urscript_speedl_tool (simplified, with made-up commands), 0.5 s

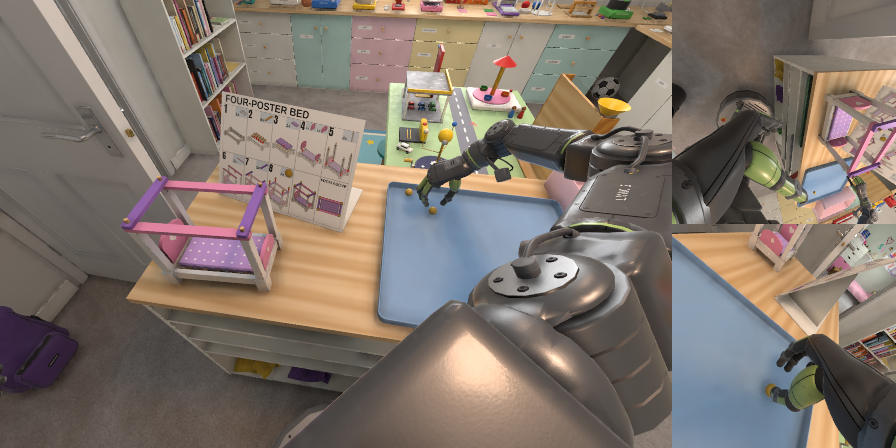R 276 547 551, 0 100 -1, -99 0 11, 31, tips 15 23 125, 24 69 125, 6 70 125, -10 41 66, -22 39 59. L -460 366 87, 82 18 54, 22 -97 -1, 96, tips 15 12 123, 21 -106 124, 4 -106 125, -13 -107 122, -28 -104 102. Base. Head -37 49. Camera 612, 0 76 65, 100 0 0

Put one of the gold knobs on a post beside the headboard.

right: speedl(in_tool([-0.009, -0.016, 0.032, 0.00, 0.00, 0.00]), a=5)
right: rq_move(172)
right: set_thumb([0.000, 0.000, 0.000])
right: set_index([0.000, 0.000, 0.000])
right: set_middle([0.000, 0.000, 0.000])
right: set_ring([0.000, 0.000, 0.000])
right: set_little([0.000, 0.000, 0.000])
left: speedl(in_tool([0.000, 0.000, 0.000, 0.00, 0.00, 0.00]), a=5)
left: rq_move(0)
left: set_thumb([0.000, 0.000, 0.000])
left: set_index([0.000, 0.000, 0.000])
left: set_middle([0.000, 0.000, 0.000])
left: set_ring([0.000, 0.000, 0.000])
left: set_little([0.000, 0.000, 0.000])
set_base([0.000, 0.000, 0.000])
set_head([0.00, 0.00])
